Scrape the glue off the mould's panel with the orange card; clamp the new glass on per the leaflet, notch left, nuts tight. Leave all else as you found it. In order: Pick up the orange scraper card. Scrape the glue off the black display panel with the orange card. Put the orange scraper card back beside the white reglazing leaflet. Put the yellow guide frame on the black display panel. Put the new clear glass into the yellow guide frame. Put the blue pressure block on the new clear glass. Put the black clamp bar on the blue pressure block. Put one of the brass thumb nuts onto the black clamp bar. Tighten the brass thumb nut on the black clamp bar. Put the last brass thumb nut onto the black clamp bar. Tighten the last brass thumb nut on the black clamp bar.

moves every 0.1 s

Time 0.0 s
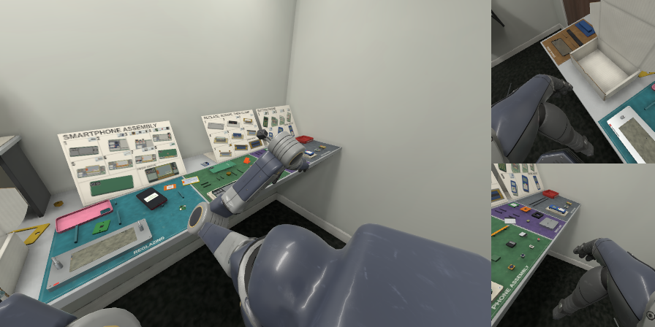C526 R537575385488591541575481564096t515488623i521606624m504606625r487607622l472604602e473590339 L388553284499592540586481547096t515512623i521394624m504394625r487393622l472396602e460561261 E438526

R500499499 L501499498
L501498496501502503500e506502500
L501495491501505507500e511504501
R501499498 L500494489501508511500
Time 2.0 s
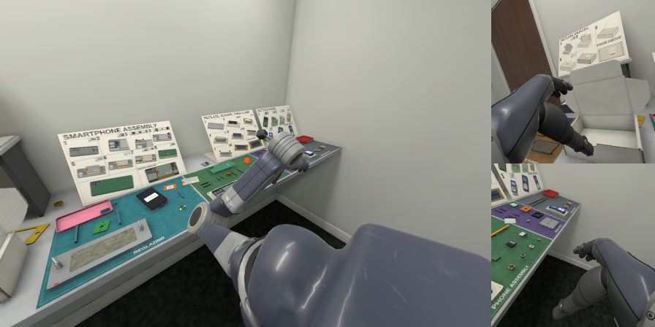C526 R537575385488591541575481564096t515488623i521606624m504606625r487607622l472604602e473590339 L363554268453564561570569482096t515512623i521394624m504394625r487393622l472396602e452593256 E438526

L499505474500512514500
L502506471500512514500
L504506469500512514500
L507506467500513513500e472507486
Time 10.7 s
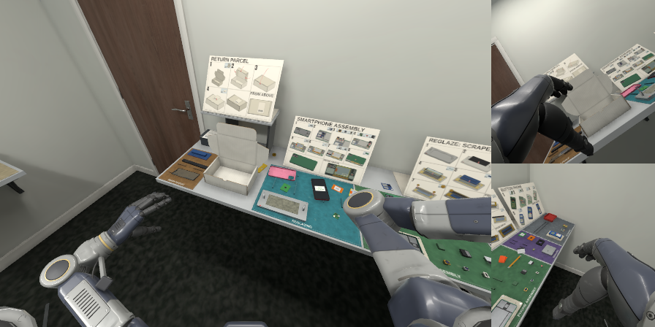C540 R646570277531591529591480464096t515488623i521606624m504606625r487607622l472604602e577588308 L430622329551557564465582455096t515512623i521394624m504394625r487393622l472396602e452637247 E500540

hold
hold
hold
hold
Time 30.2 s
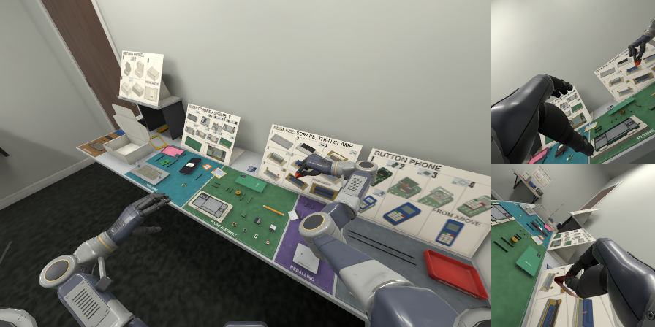C540 R560624384458579544425442533000t514540624i517549625m506545563r490542556l478541551e549606303 L429621329551557564464582455096t515512623i521394624m504394625r487393622l472396602e451637247 E500540

B507526492
B508532490
B509537489
B511542487
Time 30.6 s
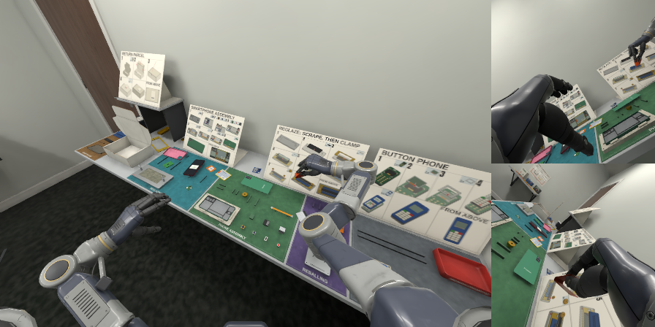C540 R560624384458580544425442533000t515540623i517549625m506545563r490543556l478541551e550606302 L429621329551557564465582455096t515512623i521394624m504394625r487393622l472396602e451637247 E500540

B512546485
B513550484
B514554483
B515558482
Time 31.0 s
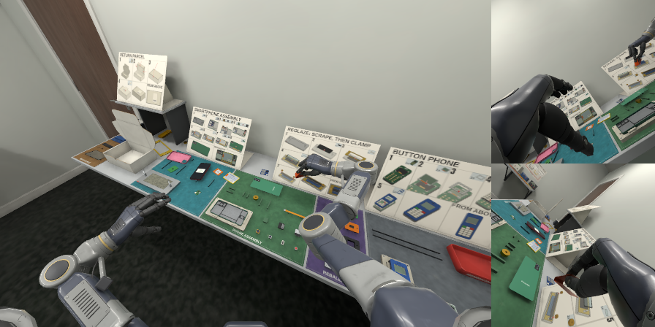C540 R560624384458580544425442533000t515540623i517549625m506545563r490543556l478541551e550606303 L430621329551557564465582455096t515512623i521394624m504394625r487393622l472396602e451637247 E500540

B516561481
B517564480
B517566479
B517568479
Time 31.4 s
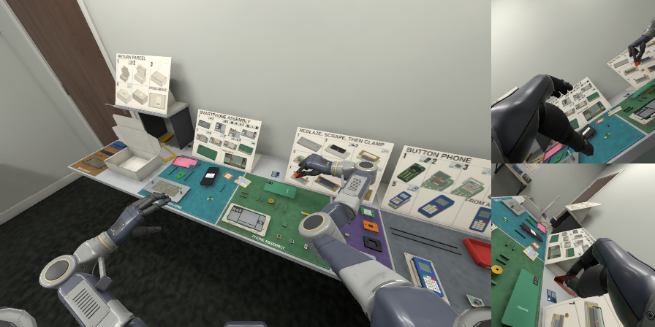C540 R560624384458580544425443533000t515540623i517549625m506545563r490543556l478541551e550606303 L430622329551557564465582455096t515512623i521394624m504394625r487393622l472396602e452637247 E500540

Rt505519492 B518569478
B519570478
B519571478
B519571478
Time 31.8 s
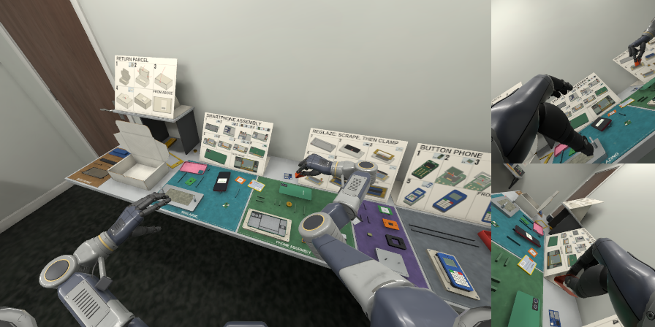C540 R560624384458580544425443533000t515540624i517549625m506545563r490543556l478541551e550606303 L430621329551557564465582455096t515512623i521394624m504394625r487393622l472396602e452637247 E500540

B518570478
B518568478
B518567479
B517565480
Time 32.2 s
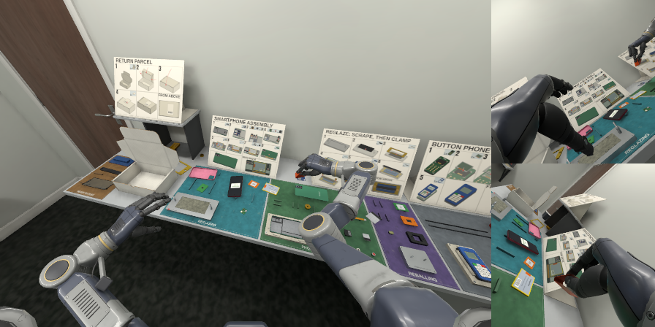C540 R560624384458580544425443533000t515540623i517549625m506545563r490543556l478541551e551606303 L430622329551557564465582455096t515512623i521394624m504394625r487393622l472396602e452637247 E500540

B516562481
B515559481
B515556482
B514552484
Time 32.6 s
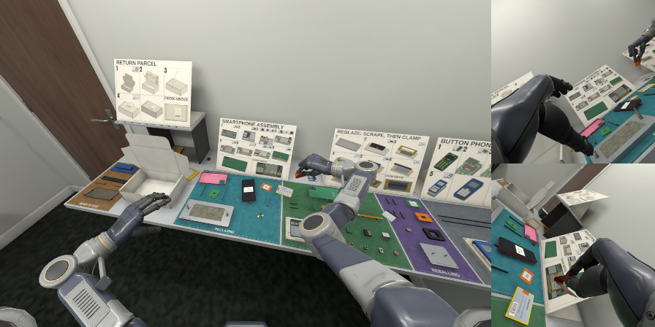C540 R560624384458580544425443533000t515540623i517549625m506545563r490543556l478541551e551606302 L430622329551557564465582455096t515512623i521394624m504394625r487393622l472396602e452637247 E500540

B512547486
B511543487
B510538488
B508533489
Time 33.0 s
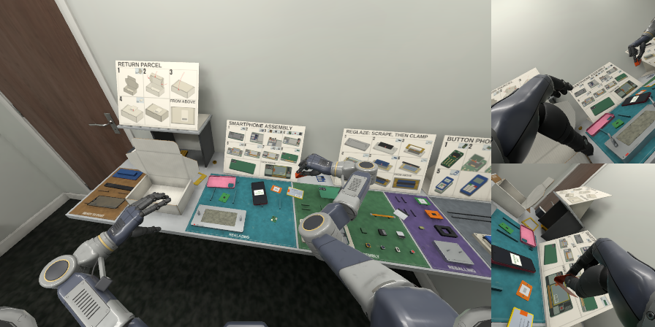C540 R560624383459580544425443533000t515540623i517549625m506545563r490543556l478541551e551606302 L430622329551557564465582455096t515512623i521394624m504394625r487393622l472396602e452637247 E500540

B506528491
B505523493
B504517495
B503510496
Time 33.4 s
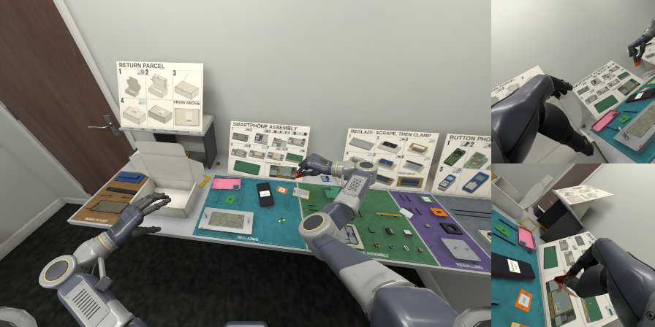C540 R560624383459580544425443533000t515540623i517549625m506545563r490543556l478541551e551606302 L430622329551557564465582455096t515512623i521394624m504394625r487393622l472396602e453637247 E500540

B502504498
Rt505520491i503483492 B500503499
B499507498
B498513496
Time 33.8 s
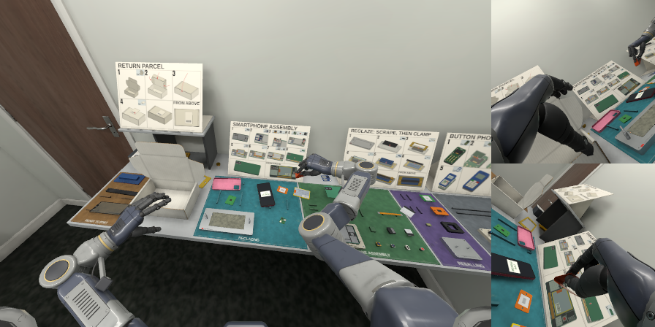C540 R559624383458579544425442533000t515541623i518550625m506545563r490543556l478541551e549606302 L429621328551557564464582455096t515512623i521394624m504394625r487393622l472396602e451637247 E500540

B497519494
Rt504517493i502480491 B496525493
B495530491
B495535489
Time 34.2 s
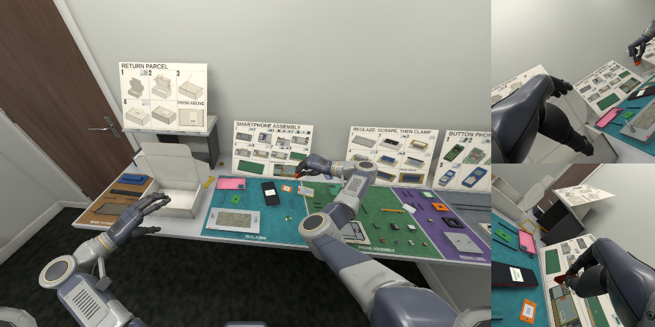C540 R560624383458580544425443533000t516541623i518550625m506545563r490543556l478541551e550606302 L429622329551557564465582455096t515512623i521394624m504394625r487393622l472396602e452637247 E500540

B494540488
B494545486
B493549485
B492553484
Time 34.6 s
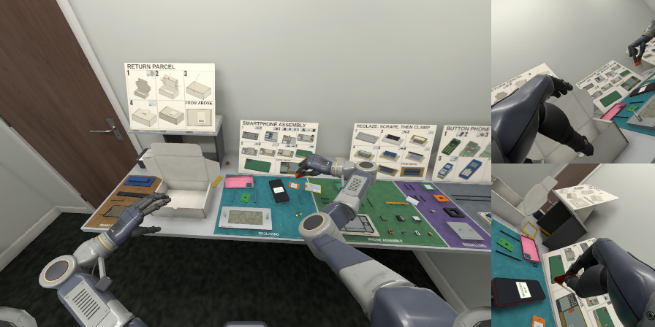C540 R560624384458580544425442533000t516541623i518550625m506545563r490543556l478541551e550606302 L429621329551557564465582455096t515512623i521394624m504394625r487393622l472396602e451637247 E500540

Rt505518492i502481491 B492557483
B492561481
B491564480
B491566480
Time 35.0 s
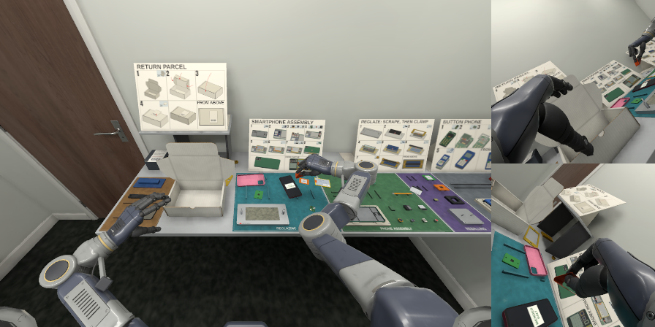C540 R560624384458580544425442533000t516541623i518550625m506545563r490543556l478541551e550606302 L430621329551557564465582455096t515512623i521394624m504394625r487393622l472396602e451637247 E500540

B491567479
B490569479
B490570478
B490571478
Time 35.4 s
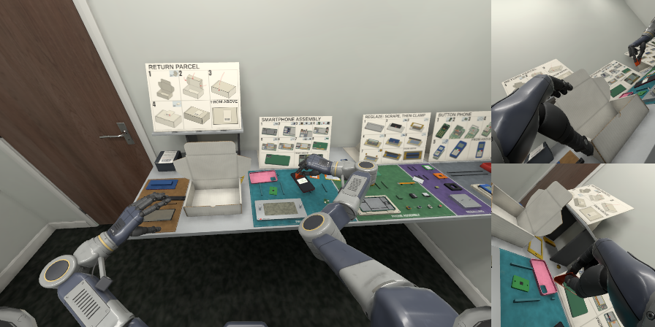C540 R560624384458580544425442533000t516541623i518550625m506545563r490543556l478541551e550606302 L430621329551557564465582455096t515512623i521394624m504394625r487393622l472396602e452637247 E500540

B491571478
B491570479
B490569479
B490568479
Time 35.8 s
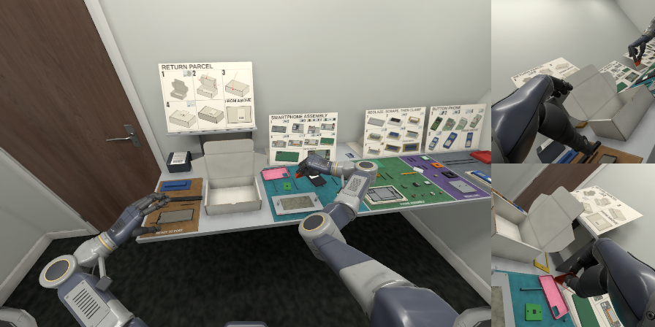C540 R560624384458580544425443533000t516541623i518550625m506545563r490543556l478541551e551606302 L430622329551557564465582455096t515512623i521394624m504394625r487393622l472396602e452637247 E500540

B491566479
B492563480
B492560482
B492557483
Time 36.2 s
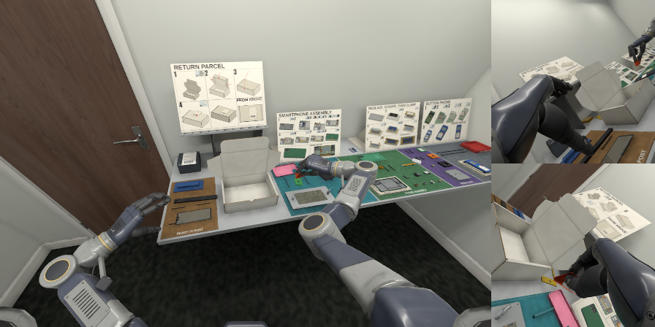C540 R560624384458580544425443533000t516541623i518550625m506545563r490543556l478541551e551606303 L430622329551557564465582455096t515512623i521394624m504394625r487393622l472396602e452637247 E500540

B492554483
B492550484
B493545486
B494540488
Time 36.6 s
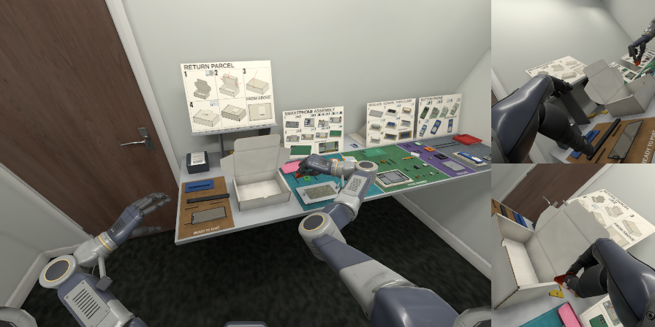C540 R560623384459580544425443533000t516541623i518550625m506545563r490543556l478541551e551606303 L430622329551557564465582455096t515512623i521394624m504394625r487393622l472396602e453637247 E500540

B495536489
B496531491
B496525492
B497519494
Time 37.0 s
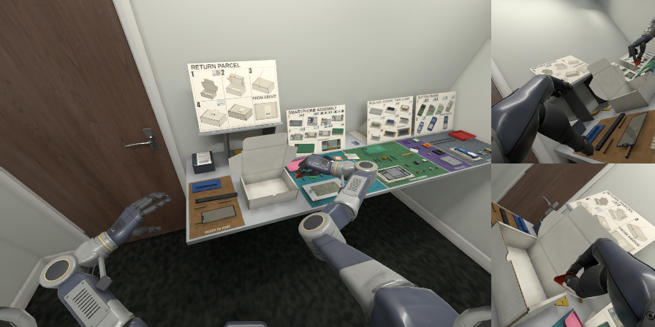C540 R560624384459580544425443533000t516541623i518550625m506545563r490543556l478541551e551606302 L430622329551557564465582455096t515512623i521394624m504394625r487393622l472396602e453637247 E500540

B498513496
B499507498
hold
hold
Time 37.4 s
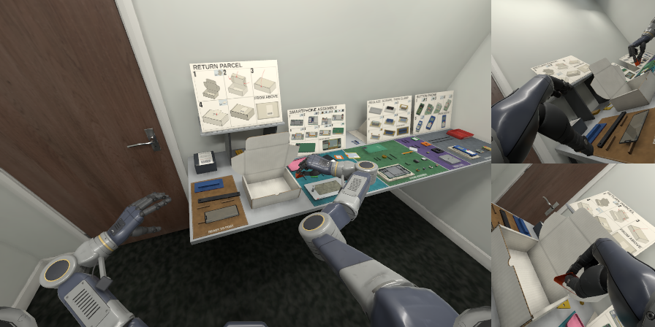C540 R560624384458580544425443533000t516541623i518550625m506545563r490543556l478541551e551606302 L430622329551557564465582455096t515512623i521394624m504394625r487393622l472396602e452637247 E500540

hold
hold
hold
R504492498500505500500
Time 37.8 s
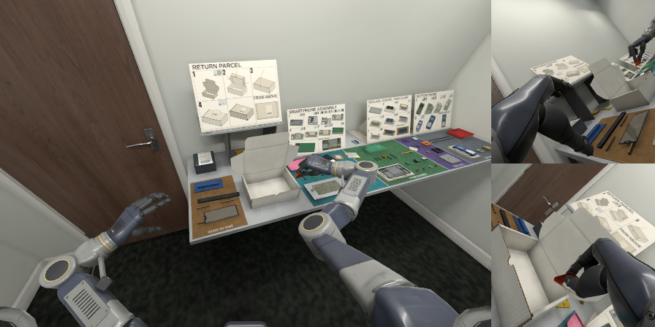C540 R560624384458580544425443533000t516541623i518550625m506545563r490543556l478541551e550606302 L430621329551557564465582455096t515512623i521394624m504394625r487393622l472396602e452637247 E500540

R510484497500511500500
R515479497500514500500
R517477497500516500500
R518478497501517499500
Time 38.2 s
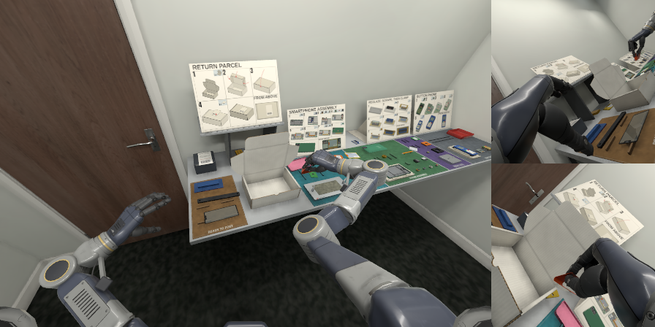C540 R566615383468580551433443547000t516541623i518550625m506545563r490543556l478541551e546607301 L430621329551557564465582455096t515512623i521394624m504394625r487393622l472396602e452637247 E500540

R517479497501517499500
R518481497500517500500
R519485497500518500500e489500498
R518491497500518500500
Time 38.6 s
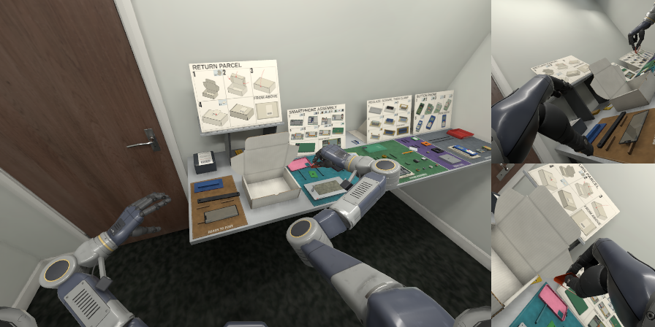C540 R575608383483580558448443563000t516541623i518550625m506545563r490543556l478541551e541608300 L430622329551557564465582455096t515512623i521394624m504394625r487393622l472396602e452637247 E500540

R518496497500517499500
R519503497500517499500
R519509498501517499500
R518518498501517499500
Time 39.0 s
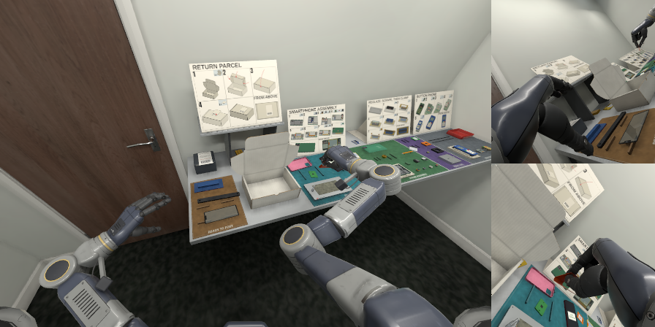C540 R584609382499580561465443574000t516541623i518550625m506545563r490543556l478541551e537611296 L430622329551557564465582455096t515512623i521394624m504394625r487393622l472396602e452637247 E500540

R518527497500517500500e486512484
R517536497500517500500e486513481
R516542498500516499500e489515478
R514546498500514499500e492515478
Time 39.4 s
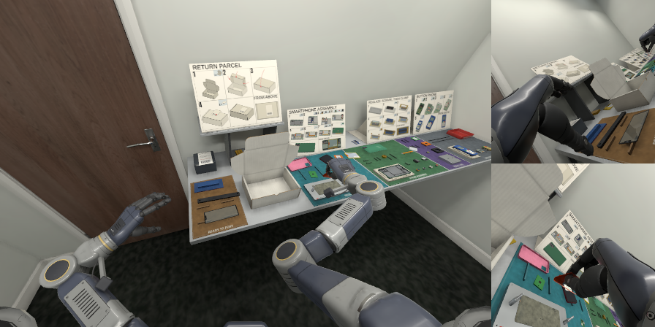C540 R592624381515580559485443581000t516541623i518550625m506545563r490543556l478541551e532618288 L430622329551557564465582455096t515512623i521394624m504394625r487393622l472396602e452637247 E500540

R512546498500512499500e495513481
R508538499500510499500
R505527499500507500500
R503513498
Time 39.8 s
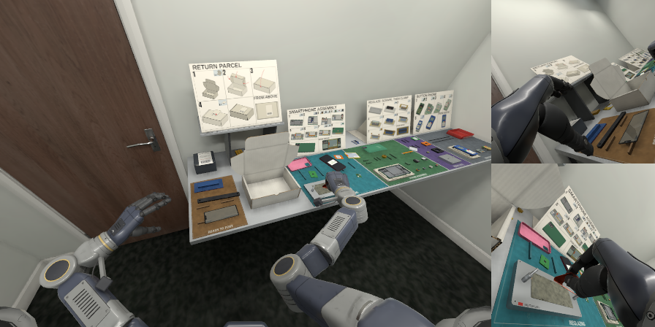C540 R596641381524580556497443582000t516541623i518550625m506545563r490543556l478541551e530622281 L430622329551557564465582455096t515512623i521394624m504394625r487393622l472396602e452637247 E500540

R501503499
R500500499
hold
R500501499501500499500
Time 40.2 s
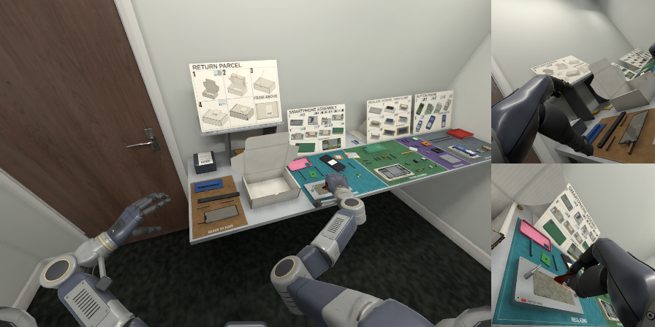C540 R596642381524579556497443582000t516541623i518550625m506545563r490543556l478541551e530622280 L430622329551557564465582455096t515512623i521394624m504394625r487393622l472396602e452637247 E500540

R501507499507498500500
R503515497511497500500
R504522496508498500500
R503523497504499500500e507505494
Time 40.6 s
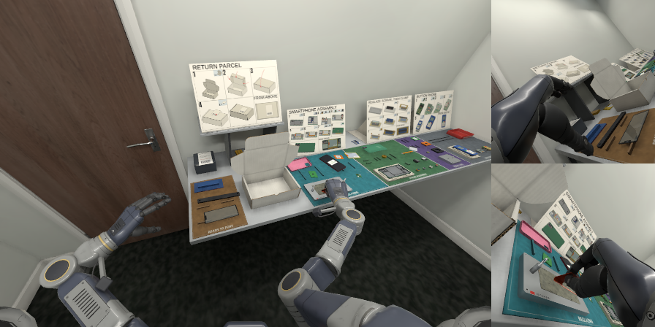C540 R597649381522573565494435575000t516541623i518550625m506545563r490543556l478541551e535627275 L430622329551557564465582455096t515512623i521394624m504394625r487393622l472396602e452637247 E500540

R501518499
R500513499
R499509499
R499506499
